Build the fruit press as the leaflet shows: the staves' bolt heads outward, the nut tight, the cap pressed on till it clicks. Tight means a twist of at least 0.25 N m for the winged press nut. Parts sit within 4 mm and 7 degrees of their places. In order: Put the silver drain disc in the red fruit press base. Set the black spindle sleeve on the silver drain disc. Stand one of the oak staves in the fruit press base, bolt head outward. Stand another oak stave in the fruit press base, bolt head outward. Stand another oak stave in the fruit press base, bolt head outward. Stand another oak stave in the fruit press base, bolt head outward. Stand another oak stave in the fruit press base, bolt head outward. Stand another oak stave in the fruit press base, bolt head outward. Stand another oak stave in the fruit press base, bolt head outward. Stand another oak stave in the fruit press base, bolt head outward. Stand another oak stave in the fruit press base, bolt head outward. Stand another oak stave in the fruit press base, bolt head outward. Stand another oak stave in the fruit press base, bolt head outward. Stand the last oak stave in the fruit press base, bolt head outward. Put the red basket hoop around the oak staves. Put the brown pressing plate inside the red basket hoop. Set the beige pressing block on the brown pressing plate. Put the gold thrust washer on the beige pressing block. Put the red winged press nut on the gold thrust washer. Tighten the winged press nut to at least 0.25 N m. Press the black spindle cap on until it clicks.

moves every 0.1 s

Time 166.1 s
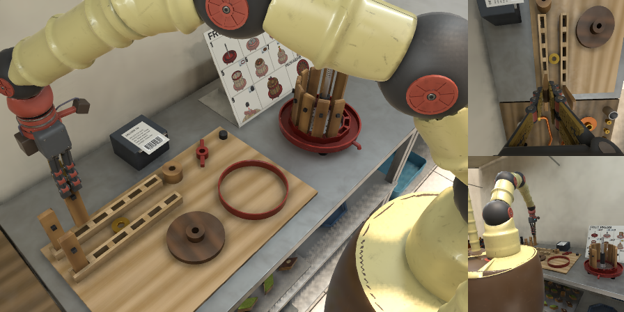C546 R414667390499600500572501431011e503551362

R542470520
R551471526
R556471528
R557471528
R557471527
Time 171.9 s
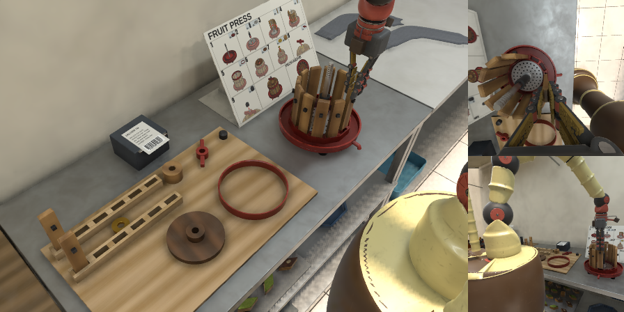C546 R579670474500600500572500430011e586526400

R500503498
R500503498
R500503499
R500503499
R500503499
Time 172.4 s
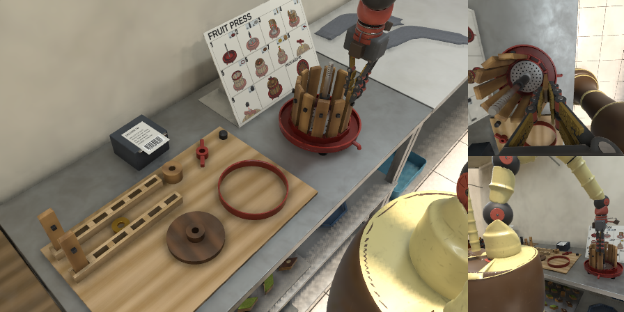C546 R579672474500600500572500430011e586528401

R500504498
R500504498
R500504498
R499503498
R499503498
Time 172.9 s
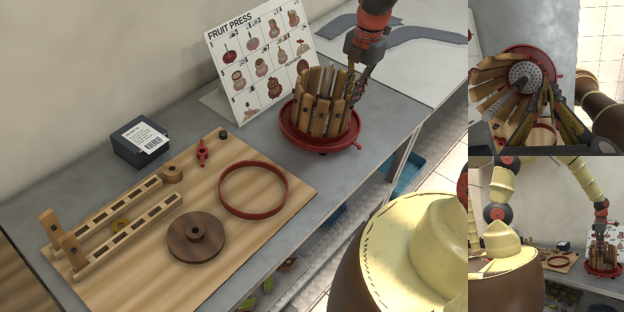C546 R579675474500600500572500430011e586529403

R500503498
R500504498
R500504499
R499504498
R500502498
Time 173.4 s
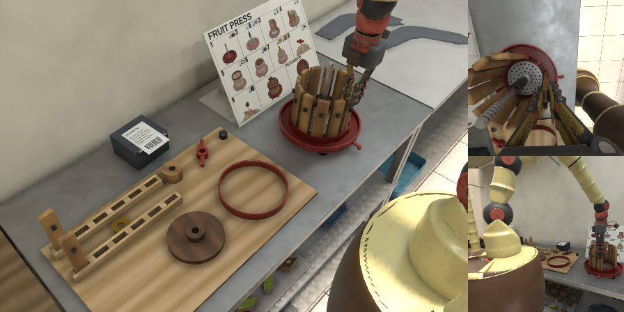C546 R579678474500600500572500430011e586531404

R500501498
hold
hold
R500498499
hold
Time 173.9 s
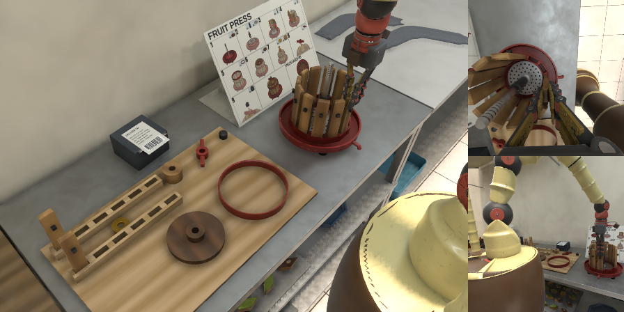C546 R579678474500600500572500430011e586531404

hold
hold
R500499498501500500514
R500499498501500500513
hold
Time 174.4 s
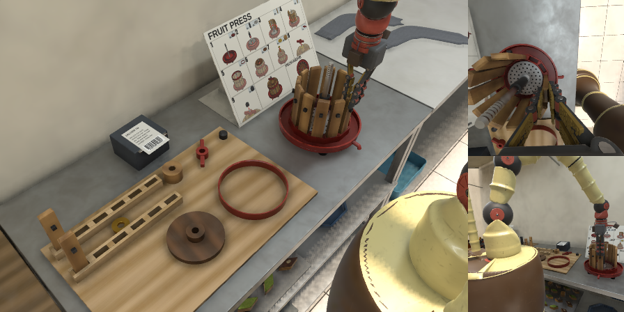C546 R579678474500600500572500430012e586531404

R500499499500500500500
R500498499
hold
R500495498
R499491498
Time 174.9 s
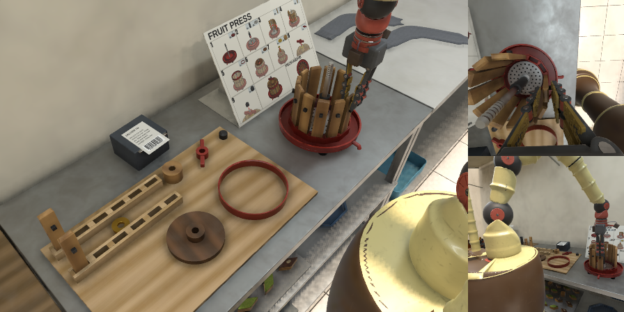C546 R579677474500600500572500430024e586531404

R499480498500500500512
R499464497500501500500
R495452496500503500500
R486447490500507500500
R474453482500513500500
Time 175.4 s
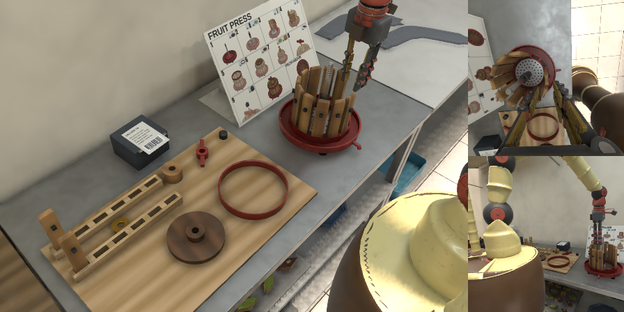C546 R576657471500600501566501425036e585521393

R460467474500520500500
R449483466499527500500
R443494462499532500500
R441499461499535500500
R441501460499537501500
